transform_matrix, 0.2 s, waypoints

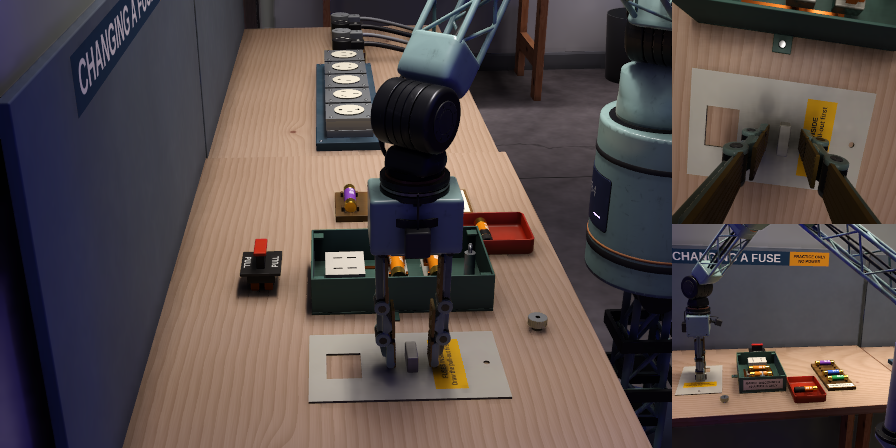R 590 691 32, 0 0 -100, -100 0 0, 46. Camera 703 1812 756, -1 -90 -43, -100 2 -2
matrix: -0.001 -1.000 -0.003 0.590 -1.000 0.001 0.001 0.691 -0.001 0.003 -1.000 0.032; gripper: 0.046

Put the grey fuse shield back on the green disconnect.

matrix: -0.001 -1.000 -0.003 0.590 -1.000 0.001 0.002 0.691 -0.002 0.003 -1.000 0.032; gripper: 0.006
